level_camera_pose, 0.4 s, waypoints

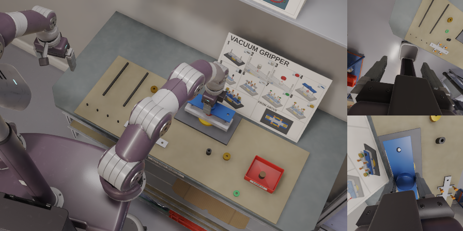R 187 1506 844, 0 100 -1, -48 -1 -88, 54. L -348 1257 858, 0 100 0, 97 0 -25, 94. Base. Camera 1627, 3 88 47, 100 -3 0
R547876461500600499452499412054 L413814465500600500597500475094 B500500500

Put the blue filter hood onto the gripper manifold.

R547879461500600499452500412048
